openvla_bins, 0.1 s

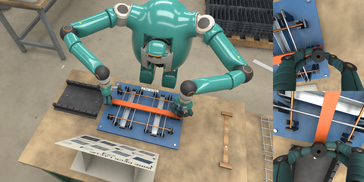R -159 46 1174, 3 57 82, 2 82 -57, 29, tips 0 -23 128, 12 22 129, -12 23 130. L 239 120 1085, 3 57 82, 86 41 -32, 28, tips 0 23 145, 12 -22 146, -12 -21 145. Base. Camera 1045, -4 -57 -82

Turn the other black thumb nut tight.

128 128 128 130 152 162 28 128 128 128 128 128 128 128 128 128 128 128 128 130 151 164 26 128 129 129 128 128 128 128 127 129 128 128 128
